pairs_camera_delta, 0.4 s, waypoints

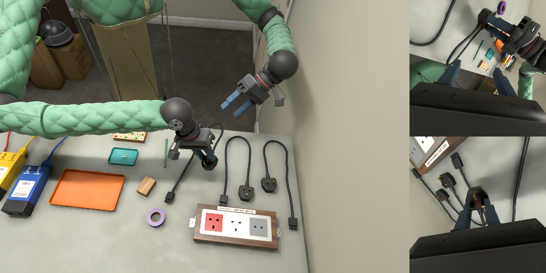R 6 66 812, 39 60 69, -87 -1 50, 28. L 88 -87 821, -71 61 36, -59 -24 -77, 70. Camera 802, 2 -59 -81

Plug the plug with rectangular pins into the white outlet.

R: position x=+0 y=-1 z=-11 rotation rx=-3.7 ry=+12.6 rz=-11.5 grip=-27 | L: position x=-4 y=+30 z=-17 rotation rx=-4.8 ry=-5.5 rz=+3.4
